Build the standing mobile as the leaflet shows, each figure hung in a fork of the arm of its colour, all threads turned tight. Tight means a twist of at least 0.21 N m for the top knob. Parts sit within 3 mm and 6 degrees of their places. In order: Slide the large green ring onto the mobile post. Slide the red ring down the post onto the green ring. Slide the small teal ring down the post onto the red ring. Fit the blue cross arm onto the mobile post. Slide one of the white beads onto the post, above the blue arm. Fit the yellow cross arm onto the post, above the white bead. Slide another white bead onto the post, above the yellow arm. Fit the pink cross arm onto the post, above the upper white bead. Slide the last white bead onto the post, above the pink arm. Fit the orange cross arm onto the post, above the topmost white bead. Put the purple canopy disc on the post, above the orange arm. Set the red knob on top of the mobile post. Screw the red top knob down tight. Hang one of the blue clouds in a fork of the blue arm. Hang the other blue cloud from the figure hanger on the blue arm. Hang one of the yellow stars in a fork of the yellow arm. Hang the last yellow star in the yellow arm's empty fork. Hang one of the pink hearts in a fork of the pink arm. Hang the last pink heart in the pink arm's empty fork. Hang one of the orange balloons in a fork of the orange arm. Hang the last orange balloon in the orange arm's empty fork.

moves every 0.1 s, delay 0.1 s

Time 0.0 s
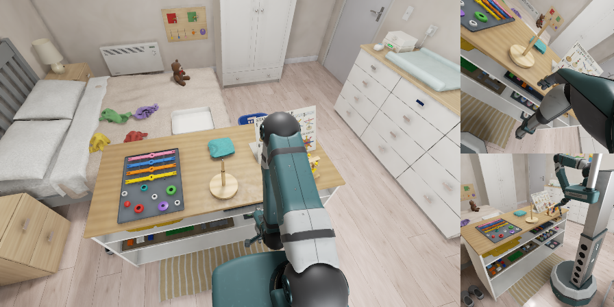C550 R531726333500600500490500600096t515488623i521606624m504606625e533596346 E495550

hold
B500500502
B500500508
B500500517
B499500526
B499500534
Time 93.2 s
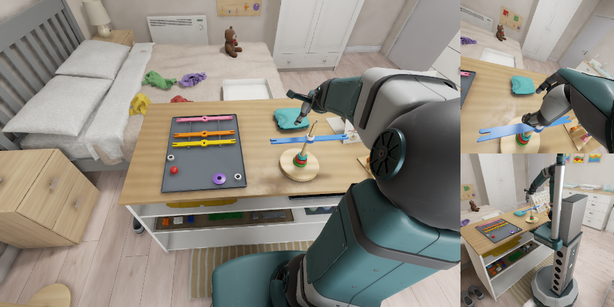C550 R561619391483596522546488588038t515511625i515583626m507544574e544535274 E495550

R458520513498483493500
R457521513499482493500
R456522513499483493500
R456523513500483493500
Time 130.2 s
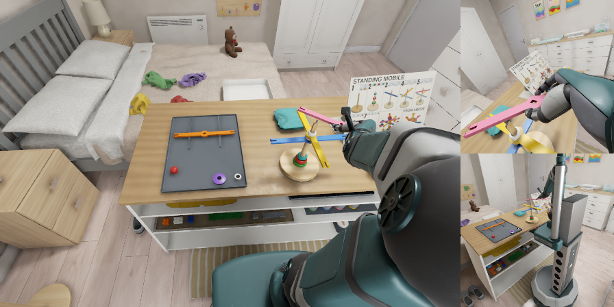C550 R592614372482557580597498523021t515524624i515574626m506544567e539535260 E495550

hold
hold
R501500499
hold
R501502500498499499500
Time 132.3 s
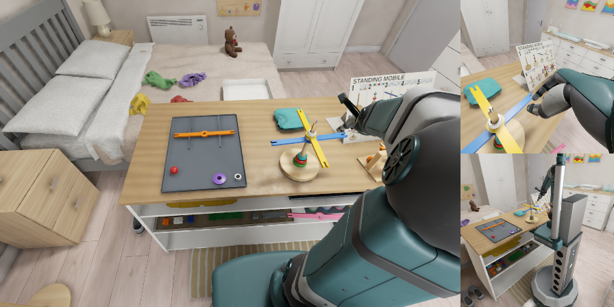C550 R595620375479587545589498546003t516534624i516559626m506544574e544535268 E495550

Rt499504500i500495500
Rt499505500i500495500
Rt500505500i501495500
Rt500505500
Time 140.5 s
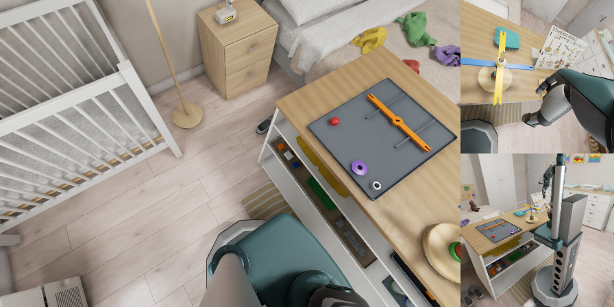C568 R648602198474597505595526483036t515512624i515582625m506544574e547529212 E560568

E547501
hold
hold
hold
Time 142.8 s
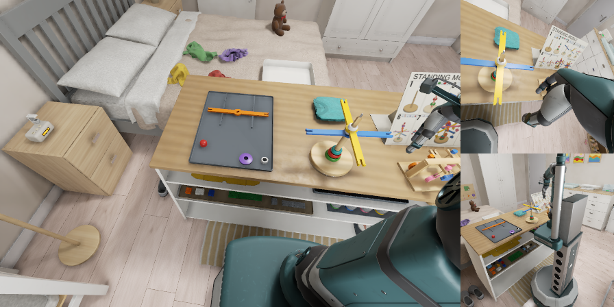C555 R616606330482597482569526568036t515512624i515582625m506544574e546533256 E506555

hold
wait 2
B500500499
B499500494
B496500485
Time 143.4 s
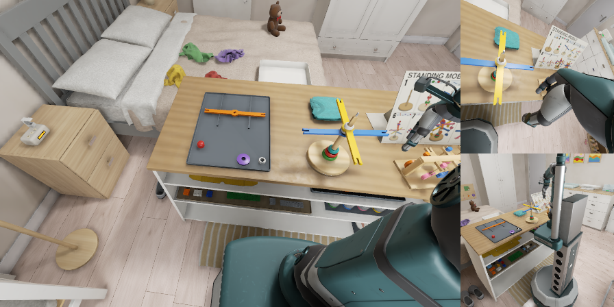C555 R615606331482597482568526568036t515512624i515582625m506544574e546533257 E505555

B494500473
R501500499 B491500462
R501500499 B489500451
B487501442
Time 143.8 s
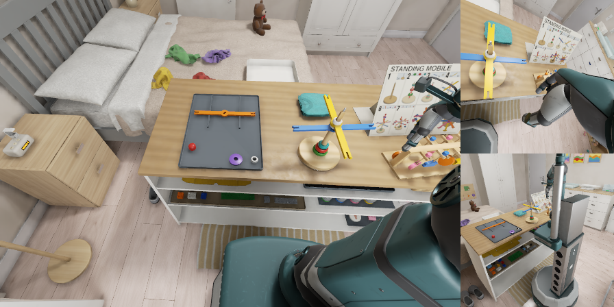C555 R616606331482597481568526568036t515512624i515582625m506544574e546533257 E505555

B486501434
B484501429
R500500500 B482501424
B481501419
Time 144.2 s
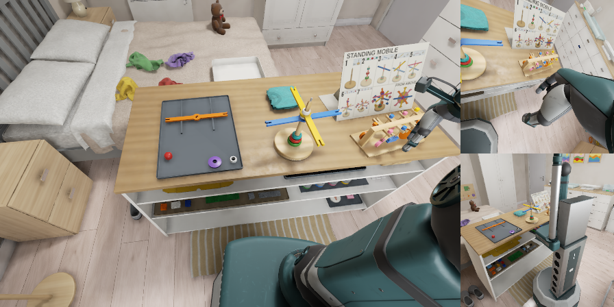C555 R616606331482597481568526568036t515512624i515582625m506544574e546533257 E505555

B481502415
B481502414
B481502414
B481502418
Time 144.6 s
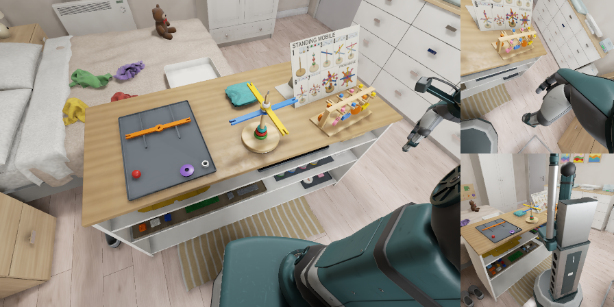C555 R616606331482597481568526568036t515512624i515582625m506544574e546533257 E505555

B482502421
B483501425
B484501431
B486501438
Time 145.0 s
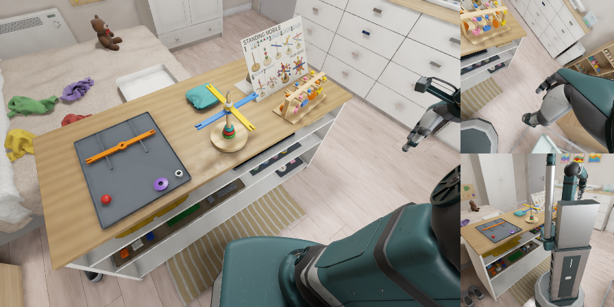C555 R616606331482597482568526568036t515512624i515582625m506544574e546533257 E505555

B488501446
B490501455
B492501465
R500500500 B495501475
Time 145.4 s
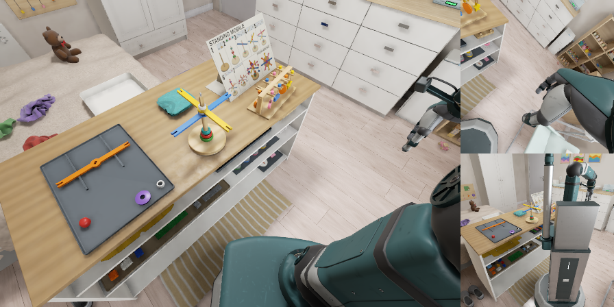C555 R616606331482597482568526568036t515512624i515582625m506544574e546533257 E505555

B497501487
R499500501 B496501496
B490501500
B479501500
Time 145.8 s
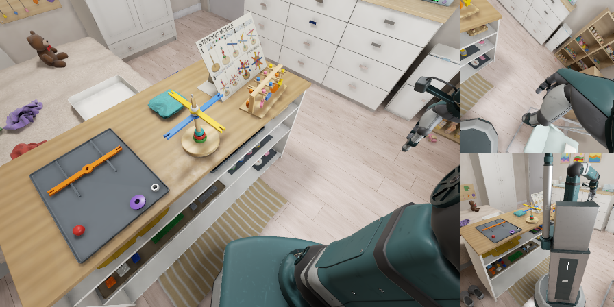C555 R615606331482597481568526568036t515512624i515582625m506544574e546533257 E505555

B466500501
B455500503
B446500503
B439500502
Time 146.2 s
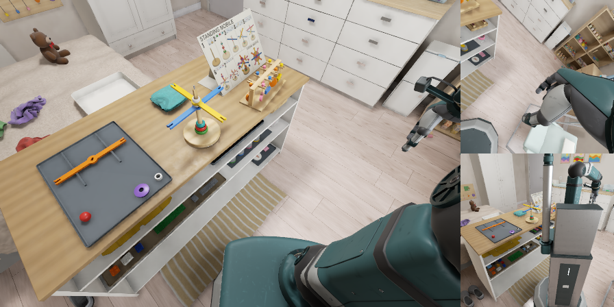C555 R615606331482597481568526568036t515512624i515582625m506544574e546533259 E505555

B434500502
B431500501
B429500500
B430500500
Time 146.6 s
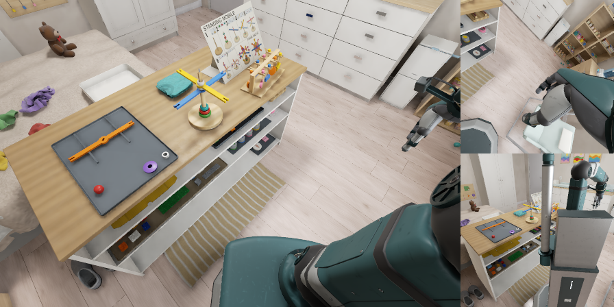C555 R615606331482597482568526568036t515512624i515582625m506544574e546533260 E505555

B433500501
B438500501
B445500501
B454500500
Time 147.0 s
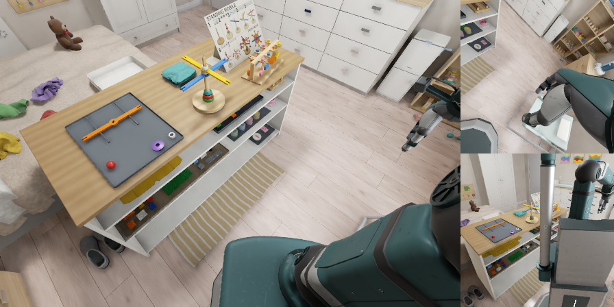C555 R615606331482597482568526568036t515512624i515582625m506544574e546533260 E505555

B465500500
B476500500
B488500500
hold
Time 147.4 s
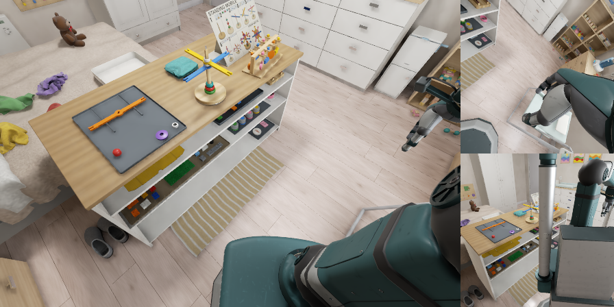C555 R615606331482597482568526568036t515512624i515582625m506544574e546533258 E505555

hold
hold
hold
hold
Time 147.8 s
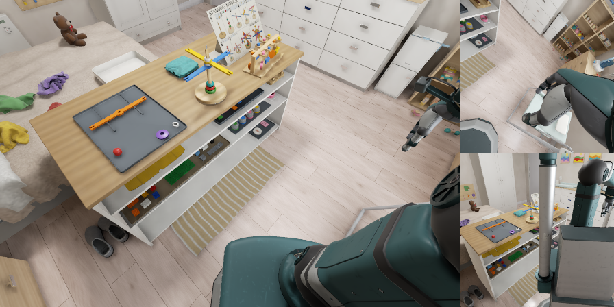C555 R615606331482597482568526568036t515512624i515582625m506544574e546533257 E505555

hold
hold
R495506504500496498500
R489513509501491497500
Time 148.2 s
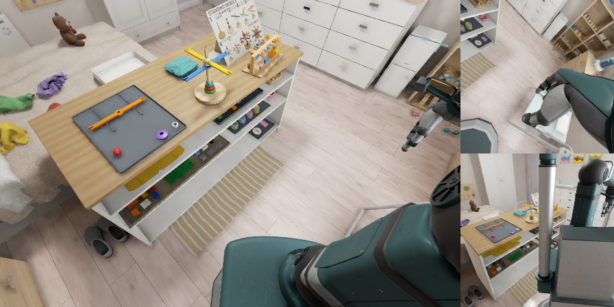C555 R615606331482597482568526569036t515512624i515582625m506544574e546533257 E505555

R482521515501487495500
R478526519502484494500
R476529521502482493500
R475530521503481492500
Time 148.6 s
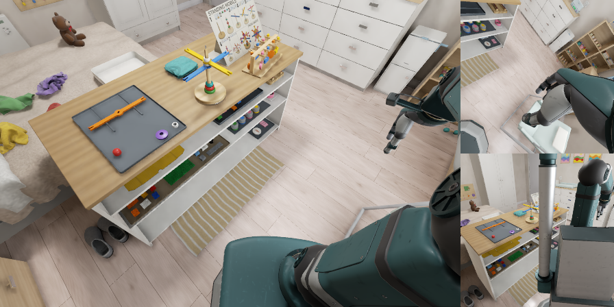C555 R609615337493598481555520581036t515512624i515582625m506544574e546533256 E505555

R474530521503481492500
R473530521503482492500
R473530521503482493500
R473531521503482492500
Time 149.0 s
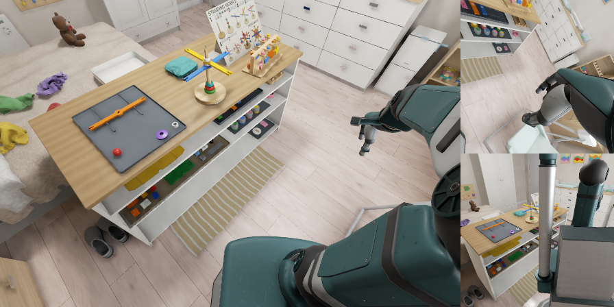C555 R600627346509598484533512594036t515512624i515582625m506544574e547533257 E505555

R473531521504482492500
R472532521504482492500
R472532521504482492500
R471533521504482492500
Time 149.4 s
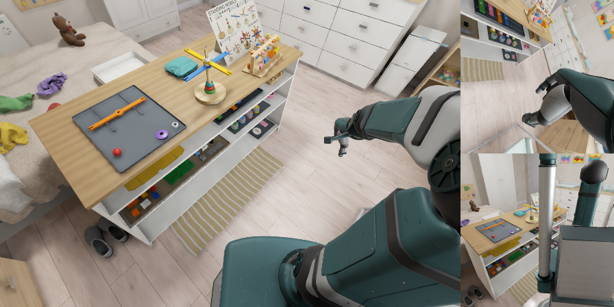C555 R590640354523597493509505599036t515512624i515582625m506544574e550533263 E505555

R471534520505482492500
R471534520505483491500
R471534520505483491500
R470535519505483491500
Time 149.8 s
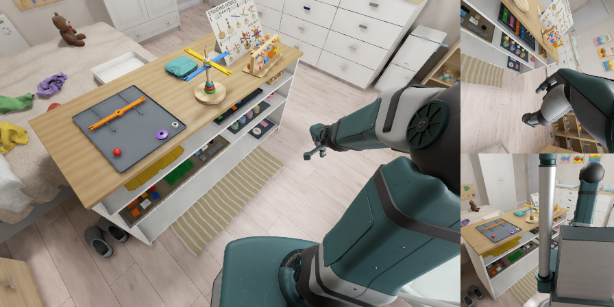C555 R580653362535593506485500599036t515512624i515582625m506544574e553535275 E505555

R470536517506483491500
R470535516506483490500
R471534515506483490500
R471535514507484490500
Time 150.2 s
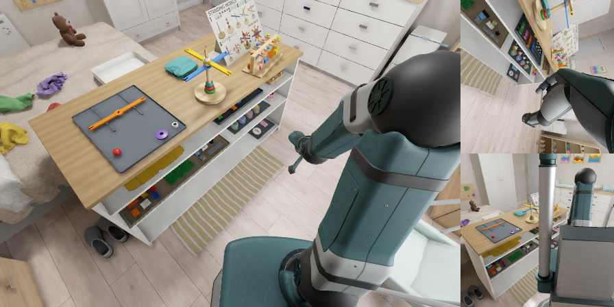C555 R569667370545587522461496592036t515512624i515582625m506544574e553540292 E505555

R471534512507484490500
R472534511507485490500
R472533510508485489500
R472534509509485489500
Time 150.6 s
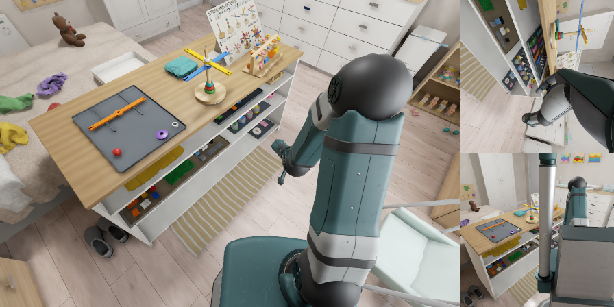C555 R558681375550577540442495581036t515512624i515582625m506544574e551551311 E505555

R472534508509485489500
R473534508509486489500
R473534507509487489500
R475532506509488489500
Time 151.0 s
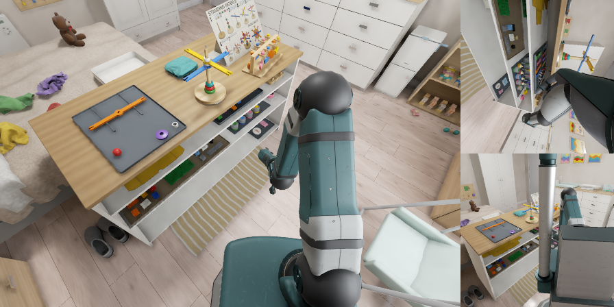C555 R548694380551562559426497567036t515512624i515582625m506544574e545568327 E505555

R479525505507490491500
R485517504505493494500
R492508502
R497503500501499499500
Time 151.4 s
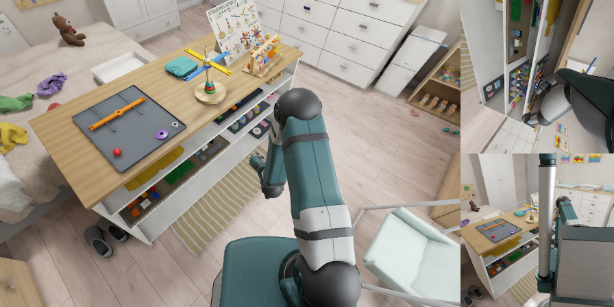C555 R540703382549551571418500557036t515512624i515582625m506544574e539584335 E505555

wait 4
R499500500
hold
R499500501500500500500
hold
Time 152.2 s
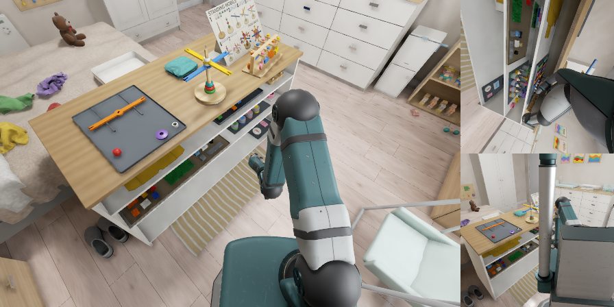C555 R540703382549550571418500557036t515512624i515582625m506544574e538585336 E505555

R500500500
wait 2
R500503500
R500506500e500507500
R500510500e500510499
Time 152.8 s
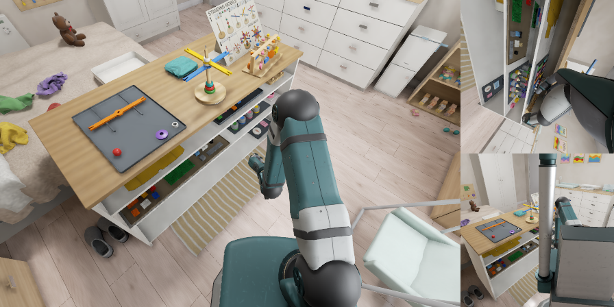C555 R539704382549550571418500557036t515512624i515582625m506544574e538585336 E505555

R500513500e500513499
R500516500e500516500
R500520500e500520501
R500523500e500524501
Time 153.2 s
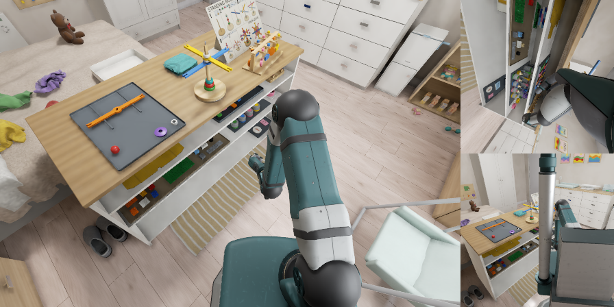C555 R539704382549550571418500557036t515512624i515582625m506544574e538585336 E505555

R500525500e500526502
R500523500e500524501
R500521500e500522500
R500522500e500522500
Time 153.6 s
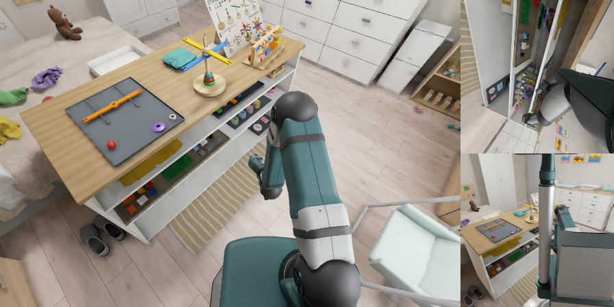C555 R539705382549550571418500557036t515512624i515582625m506544574e538587337 E505555

R500522500e500522500
R500521500e500522500
R500519500e500520500
R500519500e500520500
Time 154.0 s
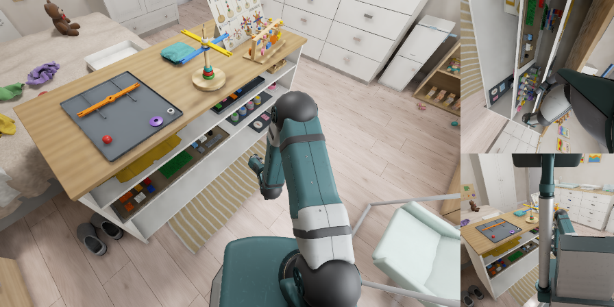C555 R539705382549550571418500557036t515512624i515582625m506544574e538587337 E505555

R500519500e500519500
R500520500e500520500
R500519500e500520500
R500518500e500518499
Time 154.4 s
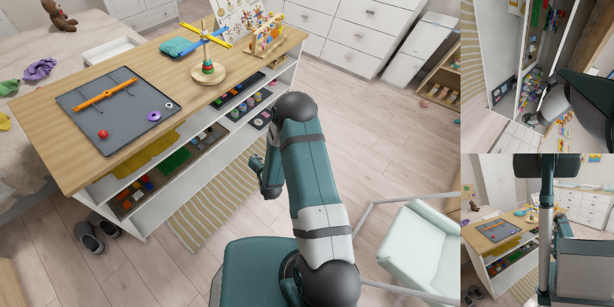C555 R539705382549550571418500557036t515512624i515582625m506544574e538587337 E505555

R500520500e500520500
R500519500e500520500
R500520500e500520500
R500520500e500520499
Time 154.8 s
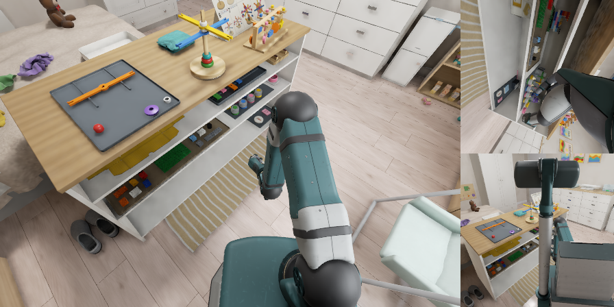C555 R539705382549550571418500557036t515512624i515582625m506544574e538587337 E505555

R500523499e500523500
R500522500e500522500
R500521500e500522500
R500521500e500521500
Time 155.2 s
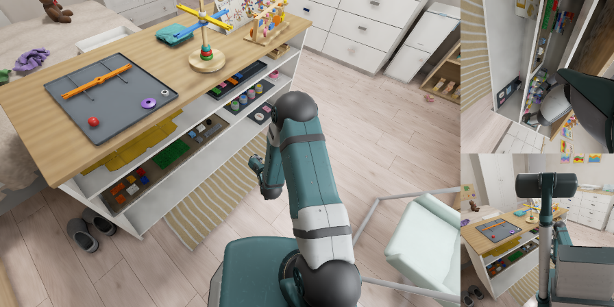C555 R539705382549550571418500557036t515512624i515582625m506544574e538587337 E505555

R500521500e500521500
R500521500e500521500
R500520500e500521500
R500521500e500521500
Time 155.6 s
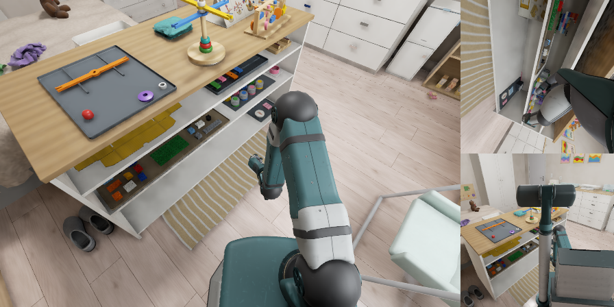C555 R539705382549550571418500557036t515512624i515582625m506544574e538587337 E505555

R500520500e500520500
R500520500e500520500
R500519500e500520500
R500520500e500520500
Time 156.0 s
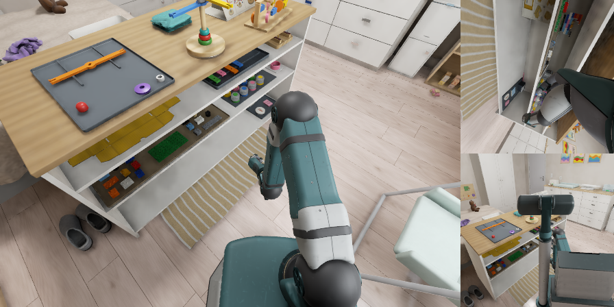C555 R539705382549550571418500557036t515512624i515582625m506544574e538587337 E505555

R500521500e500521500
R500522500e500522500
R500521500e500522500
R500519500e500520499
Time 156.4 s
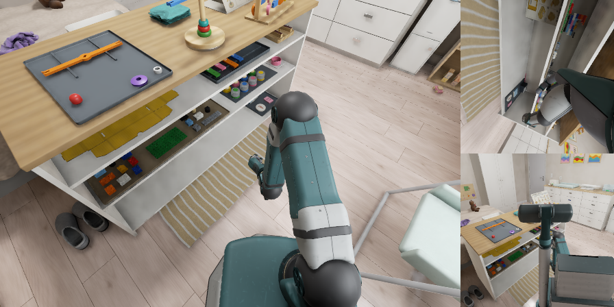C555 R540705382549550571418500557036t515512624i515582625m506544574e538587337 E505555

R500520500e500520499
R500523500e500523500
R500523499e500523500
R500523500e500523500
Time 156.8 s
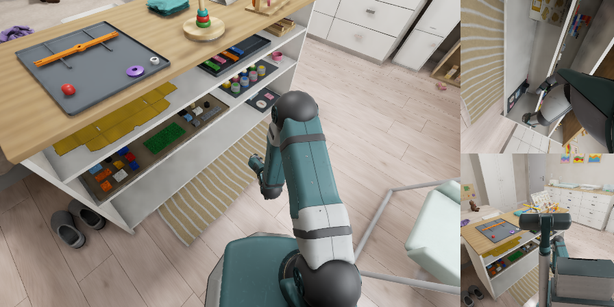C555 R540705382549550571418500557036t515512624i515582625m506544574e538587336 E505555

R500523500e500523500
R500523500e500523500
R500520500e500521499
R500517500e500517498
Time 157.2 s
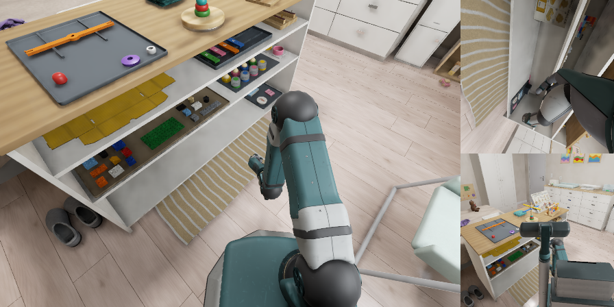C555 R540705382549550571418500557036t515512624i515582625m506544574e538587336 E505555

R500514500e500514498
R500511500e500511499
R500507500e500508500
R500504500
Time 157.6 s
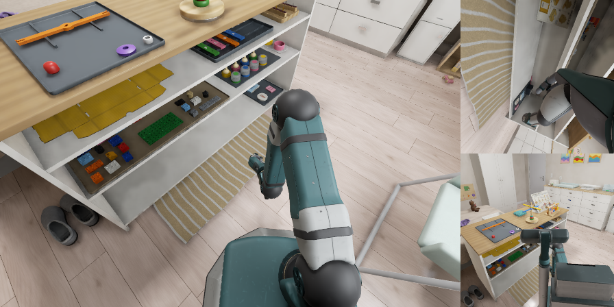C555 R540703382549550571418500557036t515512624i515582625m506544574e538585336 E505555

hold
hold
hold
R500501500
R500506500e500507500
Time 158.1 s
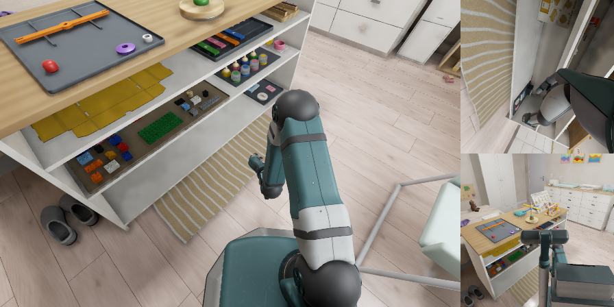C555 R539704382549550571418500557036t515512624i515582625m506544574e538585336 E505555

R500515500e500515500
R500523499e500524501
R500526500e500526502
R500524500e500525501
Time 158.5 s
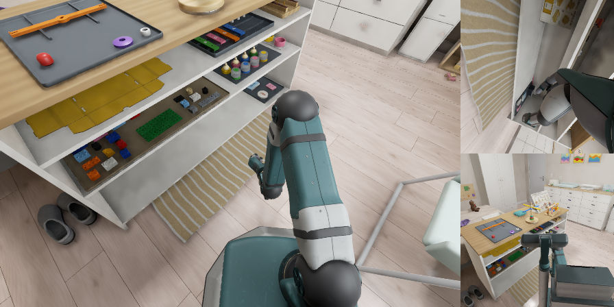C555 R540705382549550571418500557036t515512624i515582625m506544574e538585336 E505555

R500522500e500523500
R500517500e500518498
R500510500e500510497
hold
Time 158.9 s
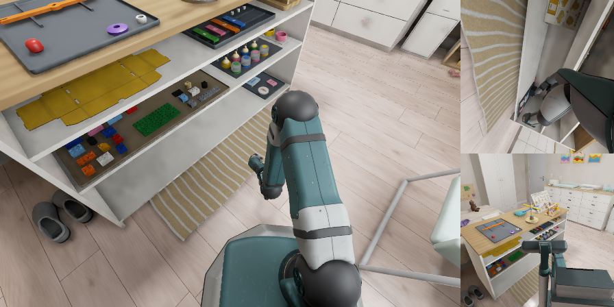C555 R540704382549550571418500557036t515512624i515582625m506544574e538585336 E505555

hold
hold
hold
hold
B508500500
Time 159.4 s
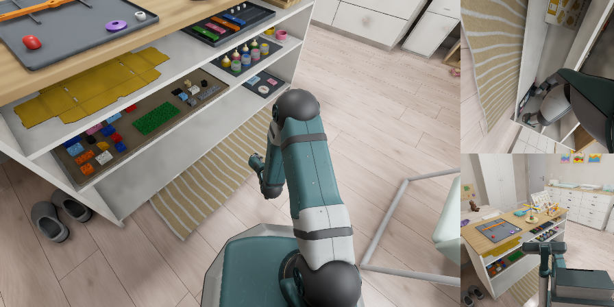C555 R540703382549550571418500557036t515512624i515582625m506544574e538585336 E505555

B522500500
B537500500
B545500500
B543500500
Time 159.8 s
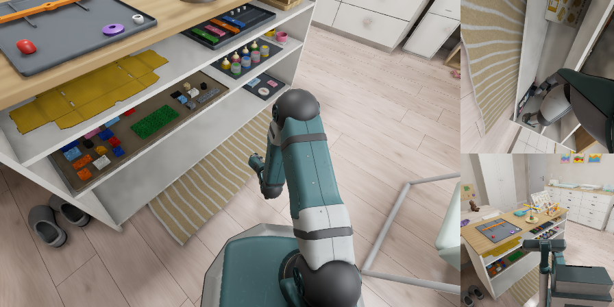C555 R540703382549550571418500557036t515512624i515582625m506544574e538585336 E505555

B530500500
B514500499
B508500494
B514500486
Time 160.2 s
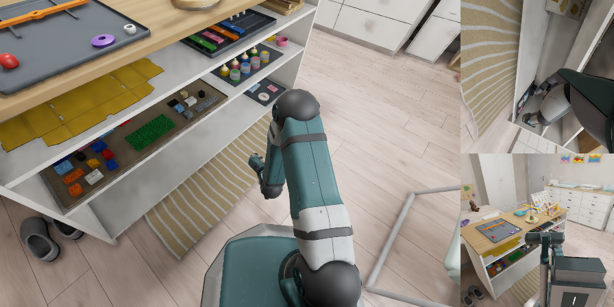C555 R540703382549550571418500557036t515512624i515582625m506544574e538585336 E505555

B525499476
B536499467
R501501500 B545498459
B553498453
